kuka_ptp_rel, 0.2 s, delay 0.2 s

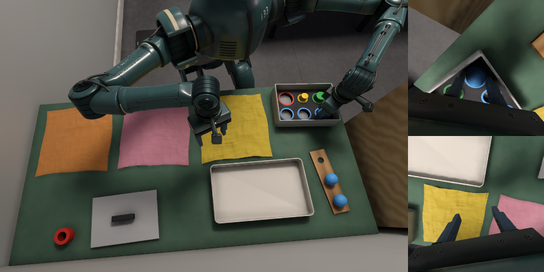R joints 116 65 -93 127 -78 95 -117, 368 -244 146, 18 0 -98, 0 -100 0, 70. L joints 102 48 -102 109 96 -84 75, 435 196 34, 1 0 -100, 25 -97 0, 46. Torso joints 255. Base. Camera 575 -362 798, -31 14 -94, 44 90 -1

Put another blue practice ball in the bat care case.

L: PTP_REL {A1 2.63, A2 -0.27, A3 2.39, A4 -1.04, A5 3.11, A6 -3.62, A7 -0.52}
L: GRIP(58.0)
